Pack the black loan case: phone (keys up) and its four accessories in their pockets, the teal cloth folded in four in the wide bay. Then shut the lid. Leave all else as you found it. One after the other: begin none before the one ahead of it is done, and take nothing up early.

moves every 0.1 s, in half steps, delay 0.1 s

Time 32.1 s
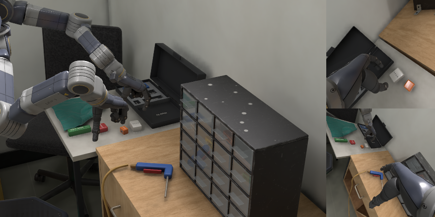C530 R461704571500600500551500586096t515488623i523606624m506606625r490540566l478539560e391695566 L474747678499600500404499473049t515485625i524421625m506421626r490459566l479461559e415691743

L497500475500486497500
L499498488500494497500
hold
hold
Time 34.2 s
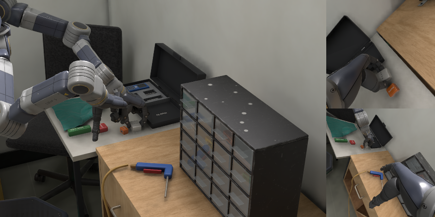C530 R461704571500600500551500586096t515488623i523606624m506606625r490540566l478539560e391695566 L474760673500600500407500464032t515479624i524432626m506432625r490459566l479461559e414696734

L497496502r500500497
L497482502t501482496i499509498m499510497r500500497l501499497
L500464503r500500497
L500446510500504500500r500500497l500500498
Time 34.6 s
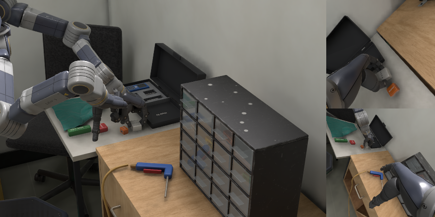C530 R461704571500600500551500586096t515488623i523606624m506606625r490540566l478539560e391695566 L474758673500600500407500464030t515477624i524432625m506432626r490459562l479460556e414695735

L499436520500510500500r500500497l500500498e508472533
L503452539500522500500e503478557
L506480557500532500500r500499497l500499498e492492576
L509496565500536500500e483500585
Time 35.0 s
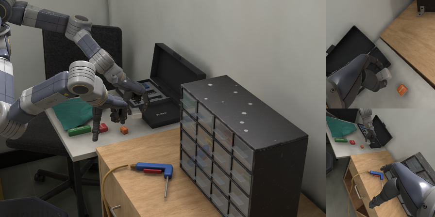C530 R461704571500600500551500586096t515488623i523606624m506606625r490540566l478539560e391694566 L475747678500600500404500473030t515477624i524432625m506432626r490460559l479460553e415691743

L509498565500538500500e477502582
L506498564500538500500r499499499l500499499e473500577
L506498564498538501500e470498572
L507498566500538500500e468498566
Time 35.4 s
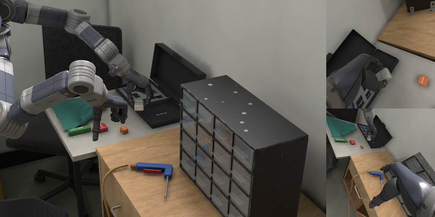C530 R461704571500600500551500586096t515488623i523606624m506606625r490540566l478539560e391694566 L477747692500600500400500500030t515477624i524432625m506432626r490458557l478459552e411690761

L510498566500538500500e467494562
L509500565500538500500
L507498566500538500500
L507498566500538500500
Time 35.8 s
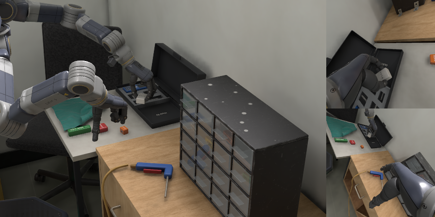C530 R461704571500600500551500586096t515488623i523606624m506606625r490540566l478539560e391695566 L479747705500600500404500529030t515477624i524432625m506432626r490458556l478458551e404690774

L507498566499538498500
L507498566499538498500
L509498565500538500500
L507500563500540500500
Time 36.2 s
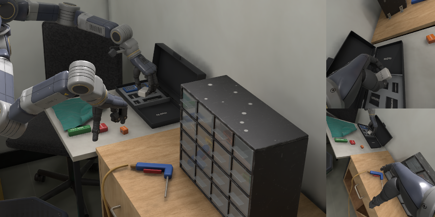C530 R461704571500600500551500586096t515488623i523606624m506606625r490540566l478539560e391695566 L481746720500600500416500554030t515477624i524432625m506432626r490458556l478458551e398690782

L506500564500540500500
L507500566502538499500e507498495
L507500563502538499500
L506502557500534500500
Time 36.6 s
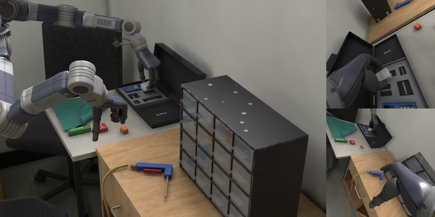C530 R461704571500600500551500586096t515488623i523606624m506606625r490540566l478539560e391695566 L484747734500600500435500576030t515477624i524432625m506432626r490458556l478458551e396692783

L503512547500530500500
L502522530502518499500
L499528513502508499500
L498518504
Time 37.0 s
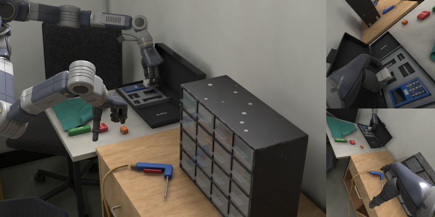C530 R461704571500600500551500586096t515488623i523606624m506606625r490540566l478539560e391695566 L485749744500600500452500588030t515477624i524432625m506432626r490458556l478458551e400692779

hold
L497500502
L497500502500500500500
hold
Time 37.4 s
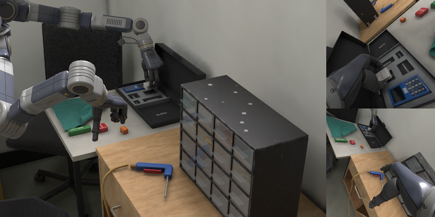C530 R461704571500600500551500586096t515488623i523606624m506606625r490540566l478539560e391695566 L485752744500600500453500588030t515477624i524432625m506432626r490458556l478458551e400693778

hold
L497504500497500495500
L497512500496502491500
L496516501495502489500
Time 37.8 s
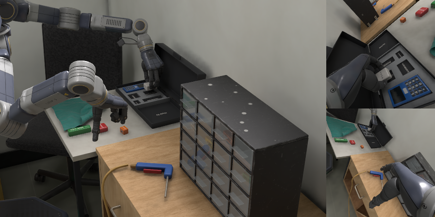C530 R461704571500600500551500586096t515488623i523606624m506606625r490540566l478539560e391695566 L485754744503600498454503589030t515477624i524432625m506432626r490458556l478458551e399695778

L496514501495500489500
L496512501
L496508501
L493504500
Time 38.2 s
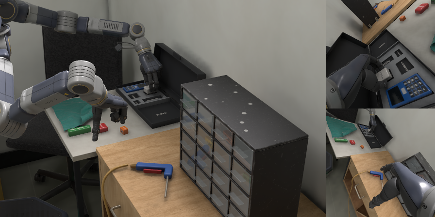C530 R461704571500600500551500586096t515488623i523606624m506606625r490540566l478539560e391695566 L485756744508600496454507588030t515477624i524432625m506432626r490458556l478458551e396698779

L490502502
L494504502504500509500
L502506499509500516500
L504504499
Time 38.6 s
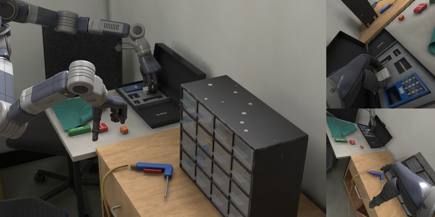C530 R461704571500600500551500586096t515488623i523606624m506606625r490540566l478539560e391695566 L484758744502600499454501589030t515477624i524432625m506432626r490458556l478458551e399697777

L503502500502500503500
hold
hold
hold
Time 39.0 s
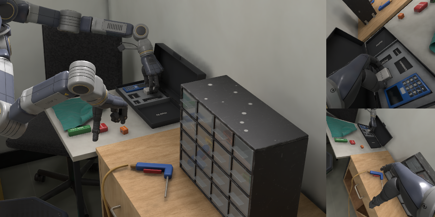C530 R461704571500600500551500586096t515488623i523606624m506606625r490540566l478539560e391695566 L485758744500600500454500589030t515477624i524432625m506432626r490458556l478458551e400696776

hold
L497500500
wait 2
L496500501
hold
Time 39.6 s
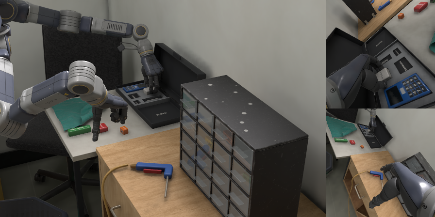C530 R461704571500600500551500586096t515488623i523606624m506606625r490540566l478539560e391695566 L485758744500600500454500589030t515477624i524432625m506432626r490458556l478458551e400696776

hold
L497500500t501487497i499507498m500507497r500499500
L497502500t500495499i500502499m500502499
Lt500501500i500499500m500499500r500501500
